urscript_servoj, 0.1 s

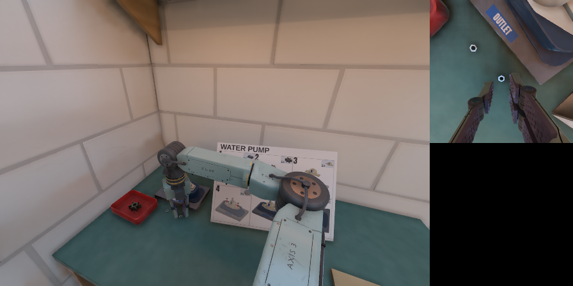R joints 41 100 -85 106 -79 92 43, 695 110 41, 0 0 -100, 39 -92 0, 24. Torso joints 604. Base. Camera 247 -3 545, 90 -3 -44, -4 -100 0
servoj([0.7099, 1.7438, -1.4846, 1.8536, -1.3847, 1.6048, 0.7493])
rq_move(205)
set_torso([0.604])
set_base([0.000, 0.000, 0.0000])

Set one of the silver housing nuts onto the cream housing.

servoj([0.7107, 1.7244, -1.5119, 1.8642, -1.4108, 1.5829, 0.7536])
set_base([0.000, 0.000, 0.0004])
